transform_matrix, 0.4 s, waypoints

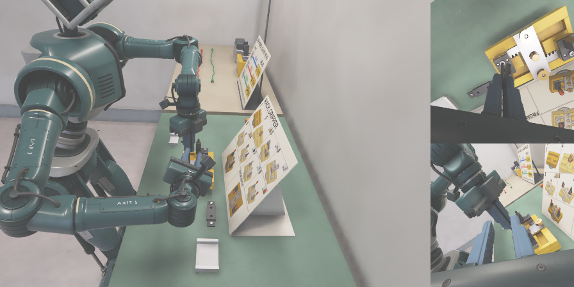R 400 -261 234, 6 100 -3, 93 -6 -37, 24. L 382 -131 172, 2 1 -100, 67 74 2, 4. Base. Camera 435 -957 705, 3 85 -53, 100 -1 5
right matrix: 0.373 0.926 0.057 0.400 0.006 -0.064 0.998 -0.261 0.928 -0.372 -0.029 0.234; gripper: 0.024
left matrix: -0.741 0.671 0.017 0.382 0.672 0.741 0.012 -0.131 -0.005 0.021 -1.000 0.172; gripper: 0.004
base: 0.000 0.000 0.000

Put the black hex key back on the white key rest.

right matrix: 0.373 0.926 0.057 0.403 0.006 -0.064 0.998 -0.251 0.928 -0.372 -0.029 0.234
left matrix: -0.902 0.401 -0.158 0.418 0.426 0.886 -0.183 -0.067 0.067 -0.232 -0.970 0.245; gripper: 0.000
